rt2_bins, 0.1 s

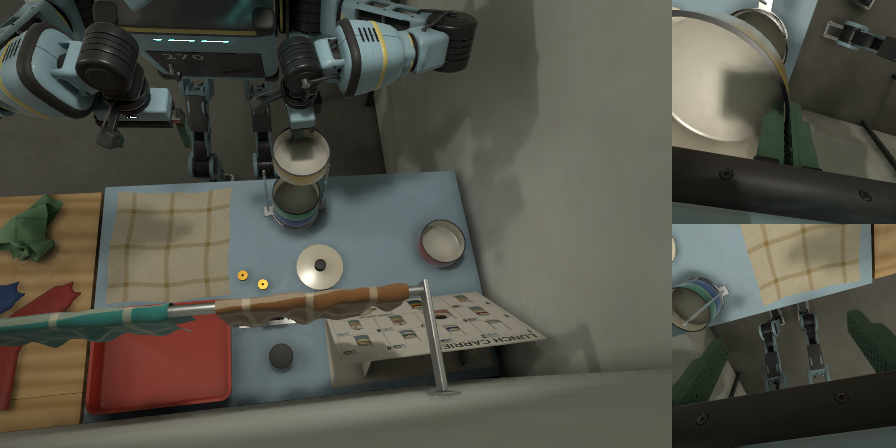R 429 -55 397, 0 0 -100, 0 -100 0, 110. L 342 214 298, 0 -1 -100, -99 -14 0, 3. Base. Camera 872 187 1106, -35 11 -93, 6 99 10

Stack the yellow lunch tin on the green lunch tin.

0 128 128 128 128 128 128 0 127 127 119 128 128 128 255 128 128 128
